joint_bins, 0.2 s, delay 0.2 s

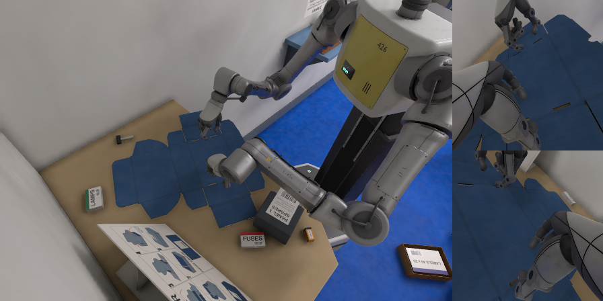R joints 18 14 -20 113 24 -85 -1, 596 -131 32, 1 1 -100, 81 59 1, 25, tips 15 24 123, 16 84 125, 7 47 80, -11 43 71. L joints 40 36 -46 101 67 -65 -21, 616 80 31, 0 -1 -100, -26 97 -1, 26, tips 15 -21 123, 17 -80 124, 7 -47 79, -11 -44 70. Torso joints 761. Base. Camera 777 580 814, -21 -60 -77, -96 28 4

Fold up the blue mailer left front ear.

110 146 151 143 188 140 83 73 128 128 128 128 128 127 128 128 128 128 128 128 103 146 148 148 150 146 110 72 128 128 128 128 128 128 128 128 128 128 128 128 129 128 128 128
